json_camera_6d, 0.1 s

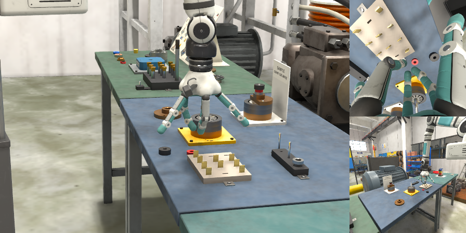R 61 26 1489, -2 96 29, -28 -28 92, 17, tips 0 -16 146, 109 -36 133, 9 13 146, -10 14 147, -113 -37 129. Base. Camera 542, 2 -96 -29
{"arm": {"position": [0.061, 0.026, 1.489], "rotation": [-0.961, 0.063, -0.268, -0.275, -0.284, 0.918], "gripper": 0.017, "thumb": [0.000, -0.016, 0.146], "index": [0.109, -0.036, 0.133], "middle": [0.009, 0.013, 0.146], "ring": [-0.010, 0.014, 0.147], "little": [-0.113, -0.037, 0.129]}, "base": [0.000, 0.000, 0.000]}

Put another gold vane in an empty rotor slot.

{"arm": {"position": [0.056, 0.065, 1.480], "rotation": [-0.972, 0.050, -0.228, -0.233, -0.287, 0.929], "gripper": 0.017, "thumb": [0.000, -0.016, 0.146], "index": [0.113, -0.036, 0.129], "middle": [0.009, 0.013, 0.146], "ring": [-0.010, 0.014, 0.147], "little": [-0.113, -0.036, 0.129]}, "base": [0.000, 0.000, 0.000]}
